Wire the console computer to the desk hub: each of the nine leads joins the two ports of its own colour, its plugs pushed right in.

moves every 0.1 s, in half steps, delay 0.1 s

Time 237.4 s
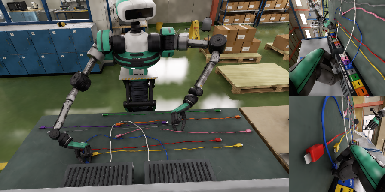C536 R415695369530571436591500542006t514531625i515560626m506544574r491540566l479539560e399621457 L541660393500564423600501501009t515470624i515436625m507457574r490460566l478461560e607580483

Rt502517494i503482493m500500497
Ri503481493m500500497r500500497l501501497
Rm500500497r500500497
Rt502519494i504478492m500500497l500500498
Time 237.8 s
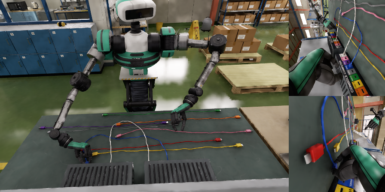C536 R415695369530571436591500542004t515533624i515560626m506544571r491540562l479540556e399621457 L541660393500564423600501501009t515470624i515436625m507457574r490460566l478461560e607580483

R501492502498506501500t503528489i506470486m500500497r499500497l500500498
R506476508498512501500t503529488i506468485m500500497l500500498
R512466511500516500500t504530487i506469484m500500497r500501497l500501498
R527462511500522500500i506469484m500500497r500501498l500501498e433486551
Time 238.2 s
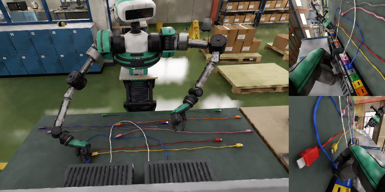C536 R416691370524571434594501535003t514533624i516558626m506544566r490540559l479540553e387621466 L541660393500564423600501501009t515470624i515436625m507457574r490460566l478461560e607580483

R542466507500526500500
R552476503500530500500m500500497r500501499l500501499
R546486496500530500500t504527489i505473487m500501498r500501499l500501499
R512494490499526498500t504524491i505476489m500501498
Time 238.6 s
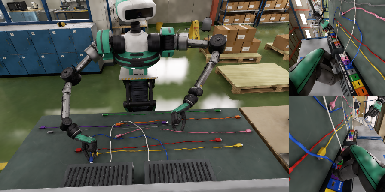C536 R424686370511571430599501517003t514533624i516558626m507544564r490541557l478541552e380619472 L541660393500564423600501501009t515470624i515436625m507457574r490460566l478461560e607580483

R473500483499522498500t503515495i503484494r499501499l500501499
R454504486500518500500
R456504488500514500500i503484494r500501499
R472502492500508500500t502515496
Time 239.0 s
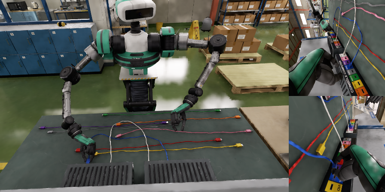C536 R418686367501571429600501502004t515533624i517559626m507545562r490542556l478542551e378618474 L541660393500564423600500501009t515470624i515436625m507457574r490460566l478461560e607580483

hold
hold
hold
R500500497497502497500
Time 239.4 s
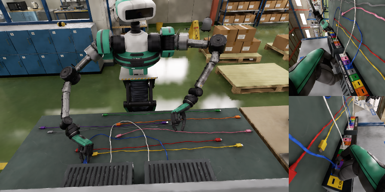C536 R416686367499571429600501499005t515532625i516559626m507545562r490543556l478542551e378618474 L541660393500564423600501501009t515470624i515436625m507457574r490460566l478461560e607580483

R501502492495504494500t502517494
R501504489496506493500
R501500489496504493500
R501500492497502497500
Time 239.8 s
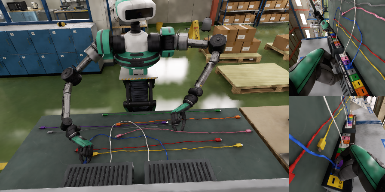C536 R416687364500569427600496496004t515533624i516559626m507545562r490543556l478542551e380621474 L541660393500564423600501501009t515470624i515436625m507457574r490460566l478461560e607580483

R501500492
R501500492
R501500492
R501498492
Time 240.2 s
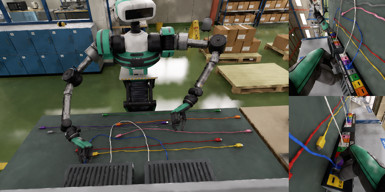C536 R416687363500568427600495496004t515533624i516559626m507545562r490543556l478542551e381622473 L541660393500564423600501501009t515470624i515436625m507457574r490460566l478461560e607580483

R499498490
R499500490
R499500490t503520493i503480492
Rt503523491i504477490
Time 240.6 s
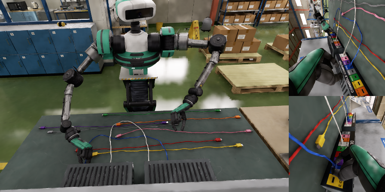C536 R416687362500568427600495496004t516533624i516559626m507545562r490543556l478542551e383622472 L541659393500564423600501501009t515470624i515436625m507457574r490460566l478461560e607580483

Rt503526490i504474488
Rt503529488i506471486
Rt503532486i507468484
Rt503535484i507466482
R498496491500498503500t503535483i507465481
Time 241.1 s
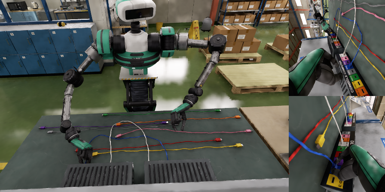C536 R416687361500569427600495496004t516533624i516558626m507545562r490543556l478542551e383622471 L541659393500564423600501501009t515470624i515436625m507457574r490460566l478461560e607580483

R497496490500496506500
R497496490498496507500t503535483
R497498490498494507500
R497498487500494506500
